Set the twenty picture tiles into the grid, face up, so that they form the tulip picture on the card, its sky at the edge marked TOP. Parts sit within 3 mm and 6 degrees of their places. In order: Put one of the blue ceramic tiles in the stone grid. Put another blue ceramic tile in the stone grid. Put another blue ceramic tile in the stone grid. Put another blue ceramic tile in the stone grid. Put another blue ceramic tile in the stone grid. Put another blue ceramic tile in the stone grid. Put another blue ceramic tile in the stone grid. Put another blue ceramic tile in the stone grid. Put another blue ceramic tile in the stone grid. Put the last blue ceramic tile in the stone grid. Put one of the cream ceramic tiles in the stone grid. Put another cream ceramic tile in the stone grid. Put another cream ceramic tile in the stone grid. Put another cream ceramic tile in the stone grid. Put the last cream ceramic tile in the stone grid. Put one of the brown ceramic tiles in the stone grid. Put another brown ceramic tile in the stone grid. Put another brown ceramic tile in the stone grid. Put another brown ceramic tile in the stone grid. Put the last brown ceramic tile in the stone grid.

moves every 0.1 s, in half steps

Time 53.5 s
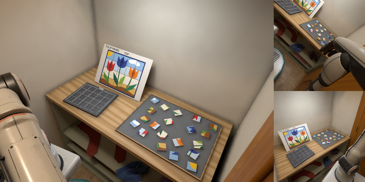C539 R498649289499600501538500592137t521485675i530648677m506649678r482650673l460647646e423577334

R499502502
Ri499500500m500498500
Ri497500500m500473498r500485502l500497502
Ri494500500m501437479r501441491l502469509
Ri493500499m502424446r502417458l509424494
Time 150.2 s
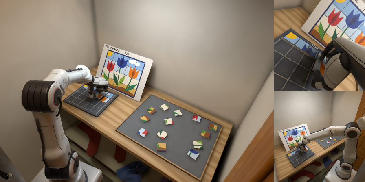C539 R442707490500600500548500588025t523534655i524596657m509564589r486561579l469559572e428602364

hold
hold
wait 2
R501502498
R503502497
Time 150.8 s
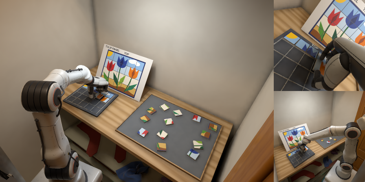C539 R442707490500600501548499588025t523534655i524596657m509564589r486561579l469559572e428602363

hold
hold
R503506503500500503500
R505510504503500505500
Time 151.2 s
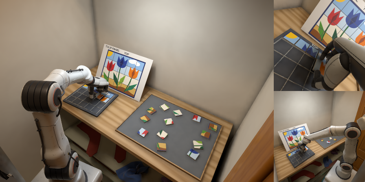C539 R442708490499600501548500588025t523534655i524596657m509564589r486561579l469559572e428602363

R503512503503500505500
R501510498502500504500
R501510498
R501508498
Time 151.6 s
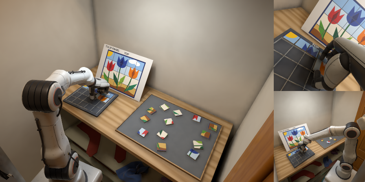C539 R442710490496600502548500588025t523534655i524596657m509564589r486561579l469559572e429602364

hold
R498502499
hold
hold
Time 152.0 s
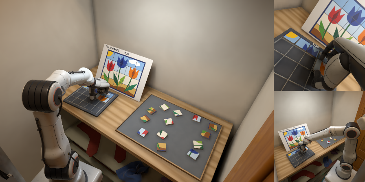C539 R442711490496600502548500588025t523534655i524596657m509564589r486561579l469559572e429602364

Rt500505499i501494497
Rt500502500i500498499
Rt500499500i500501500
Ri500502500
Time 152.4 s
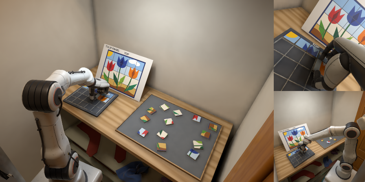C539 R442711490496600502548500588026t523533656i524596656m509564589r486561579l469559572e429602364

Rt500498499i500503500
Ri500504500m500498505r500499502l500499502
Rt500500499i499503500m500499508r500497509l501497508
Rt500501500m500499508r500499507l500499506
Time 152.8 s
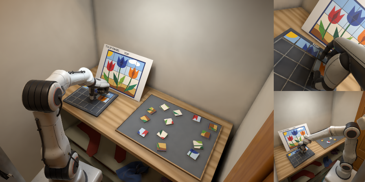C539 R442711490496600502548500588028t523532654i523600656m509563595r486558585l469557577e429602364

Rm500500509r500499504l500499503
Rm500499508r500500503l501498504
Rm500499506
Rr500500503l501499505
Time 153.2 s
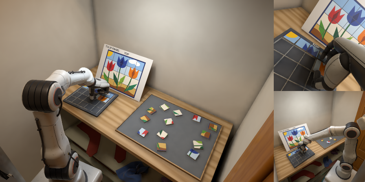C539 R442711490496600502548500588027t523533655i523600656m509562604r486558589l470555582e429602364

Rm500500501r500500503
R501500498t500498501i500502501r500500503
R501492498t499498502i499502502r500499502
R501484498r500499502
